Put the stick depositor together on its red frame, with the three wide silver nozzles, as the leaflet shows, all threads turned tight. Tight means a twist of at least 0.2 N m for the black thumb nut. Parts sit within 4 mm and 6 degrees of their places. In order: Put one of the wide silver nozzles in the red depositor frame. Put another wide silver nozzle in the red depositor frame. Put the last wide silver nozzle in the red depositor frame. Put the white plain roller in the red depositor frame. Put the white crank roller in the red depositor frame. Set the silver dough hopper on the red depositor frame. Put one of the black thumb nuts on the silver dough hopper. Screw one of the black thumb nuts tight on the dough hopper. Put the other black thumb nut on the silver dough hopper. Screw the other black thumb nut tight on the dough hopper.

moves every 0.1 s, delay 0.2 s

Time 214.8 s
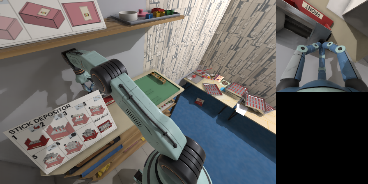C547 R413629381502600501426502433003t500490646i508505646m492505647e476556323

R500501500499440501500
R500501500498445500500
R500506500499466500500
R500512500500492500500
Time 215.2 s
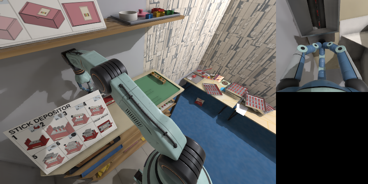C547 R413629381502600502507502400003t500490646i508505646m492505647e477556323

R500509500501523500500
R501507500501547500500
R501507501501558500500t500500501m499500501
R501507501501560499500i500500501
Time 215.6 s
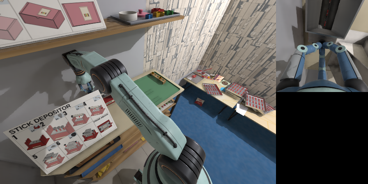C547 R413631381502600502522502402002t500491646i508505646m493504646e476556323

R501507501501561499500m498500501
R500507500501561499500m498500501
R500507500501561499500i501500501
R500507501501560500500t500499501
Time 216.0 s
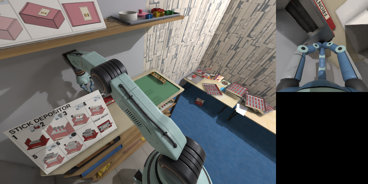C547 R413631381501600502439502420002t500491646i508505646m493505646e476556323

R501507501502561500500
R501507501501560499500
R500508501501561499500t500498501m498500501
R500508501501561499500
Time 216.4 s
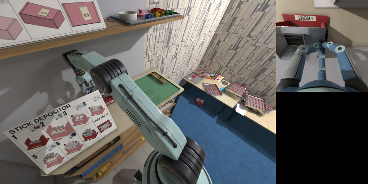C547 R413631381501600502401501487001t500491647i508504646m492505646e476556323

R501508500502560500500
R501508500502560500500i502501501m498500501
R501508501501560499500t500497501
R500508501501560499500m497500501
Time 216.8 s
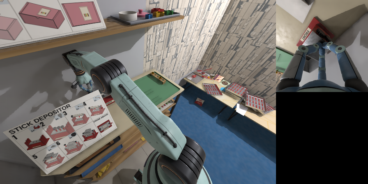C547 R413631381501600502436499577002t500491647i508504646m492505646e476556323

R500508501501561499500
R500508500502561500500
R500507500502560500500
R500506500501557499500
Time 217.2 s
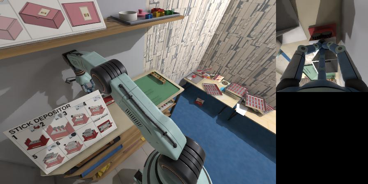C547 R413631381502600501520498598002t500491646i508504646m492505646e476557323

R500501501500536499500
R500495501500510499500t500497502
R500495500500478500500i501502502m499501501
R500497500499453500500t500501500i499500500m501500500
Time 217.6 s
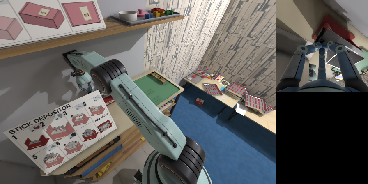C547 R413631381502600501579498561002t500491646i508504646m492505646e476557323

R501499500498443500500t500502499m502500499
R500500500498441500500
R500500500498440500500
R500500500498441500500
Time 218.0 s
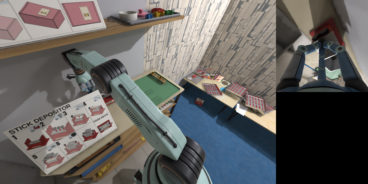C547 R413629381502600501538498593005t500490647i509505647m490505647e477556323

R500501500498441500500
R500501500498441500500
R500500500498441500500
R500500500498440500500
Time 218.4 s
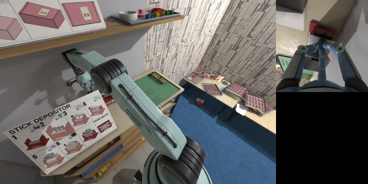C547 R413629381502600501451500587003t500490647i508505647m491505646e477556323

R500500500498441500500
R500500500498441500500
R500501500499442500500
R500501500499441500500
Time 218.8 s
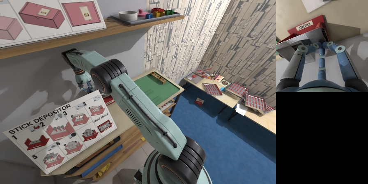C547 R413629381502600501401502515003t500490647i508505647m491505646e476556323

R500500500498441500500
R500500500498441500500
R500500500498441500500
R500500500498441500500
